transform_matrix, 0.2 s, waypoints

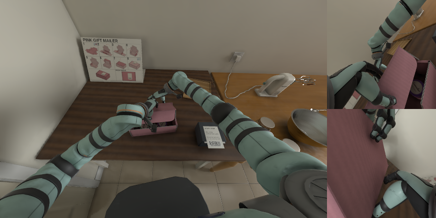R 585 -69 59, -12 19 -98, 9 98 18, 81, tips 12 -11 103, 17 88 104, 4 90 105. L 469 -37 149, 22 -13 -97, -83 50 -25, 57, tips 14 -3 104, 18 -73 105, 4 -73 106. Base. Head -11 43. Camera 155 -16 580, 59 -14 -79, -19 -98 3
right matrix: -0.989 0.086 -0.117 0.585 0.064 0.980 0.187 -0.069 0.131 0.177 -0.975 0.059; gripper: 0.081; thumb: 0.012 -0.011 0.103; index: 0.017 0.088 0.104; middle: 0.004 0.090 0.105
left matrix: -0.518 -0.828 0.217 0.469 -0.856 0.502 -0.127 -0.037 -0.004 -0.251 -0.968 0.149; gripper: 0.057; thumb: 0.014 -0.003 0.104; index: 0.018 -0.073 0.105; middle: 0.004 -0.073 0.106
base: 0.000 0.000 0.000
head: -0.190 0.758

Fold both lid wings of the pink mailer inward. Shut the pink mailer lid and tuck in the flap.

right matrix: -0.989 0.084 -0.118 0.586 0.061 0.980 0.187 -0.070 0.131 0.178 -0.975 0.059; index: 0.019 0.090 0.104; middle: 0.004 0.089 0.106
left matrix: -0.517 -0.822 0.237 0.472 -0.856 0.497 -0.143 -0.038 0.000 -0.277 -0.961 0.140; gripper: 0.042; thumb: 0.012 -0.009 0.104
head: -0.188 0.758
